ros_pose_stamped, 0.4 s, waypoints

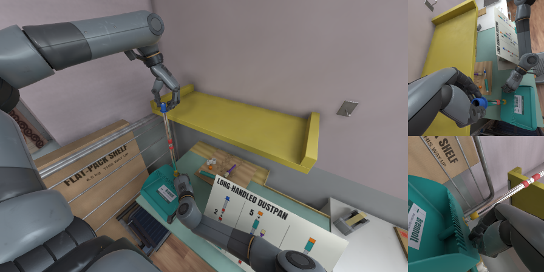R 450 340 918, 60 26 -76, 40 73 56, 0, tips 13 46 120, 24 52 125, 6 54 126, -13 47 121. L 482 409 1320, -17 31 -94, -47 81 35, 18, tips 19 -32 123, 25 -66 125, 6 -68 125, -14 -61 121. Head 29 38. Camera 123 39 1556, 69 38 -61, 48 -88 0
right_pose: {position: {x: 0.4497, y: 0.3396, z: 0.9179}, orientation: {x: 0.291, y: 0.891, z: 0.229, w: 0.264}}
right_gripper: {position: 0.0000}
right_thumb: {thumb_x: 0.0134, thumb_y: 0.0464, thumb_z: 0.1202}
right_index: {index_x: 0.0239, index_y: 0.0524, index_z: 0.1254}
right_middle: {middle_x: 0.0056, middle_y: 0.0539, middle_z: 0.1264}
right_ring: {ring_x: -0.0126, ring_y: 0.0474, ring_z: 0.1212}
left_pose: {position: {x: 0.4815, y: 0.4094, z: 1.3204}, orientation: {x: 0.256, y: -0.950, z: -0.174, w: 0.044}}
left_gripper: {position: 0.0182}
left_thumb: {thumb_x: 0.0189, thumb_y: -0.0323, thumb_z: 0.1228}
left_index: {index_x: 0.0253, index_y: -0.0664, index_z: 0.1248}
left_middle: {middle_x: 0.0056, middle_y: -0.0676, middle_z: 0.1249}
left_ring: {ring_x: -0.0138, ring_y: -0.0611, ring_z: 0.1206}
head: {pan: 0.504, tilt: 0.664}

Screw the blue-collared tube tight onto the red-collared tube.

right_pose: {position: {x: 0.4521, y: 0.3393, z: 0.9067}, orientation: {x: 0.290, y: 0.894, z: 0.221, w: 0.261}}
right_thumb: {thumb_x: 0.0166, thumb_y: 0.0454, thumb_z: 0.1210}
right_index: {index_x: 0.0237, index_y: 0.0458, index_z: 0.1236}
right_middle: {middle_x: 0.0056, middle_y: 0.0481, middle_z: 0.1239}
right_ring: {ring_x: -0.0130, ring_y: 0.0473, ring_z: 0.1212}
left_pose: {position: {x: 0.4817, y: 0.4124, z: 1.3174}, orientation: {x: 0.036, y: -0.982, z: -0.187, w: 0.009}}
left_gripper: {position: 0.0005}
left_thumb: {thumb_x: 0.0211, thumb_y: -0.0693, thumb_z: 0.1046}
left_index: {index_x: 0.0233, index_y: -0.0392, index_z: 0.1140}
left_middle: {middle_x: 0.0056, middle_y: -0.0525, middle_z: 0.1196}
left_ring: {ring_x: -0.0138, ring_y: -0.0581, ring_z: 0.1206}
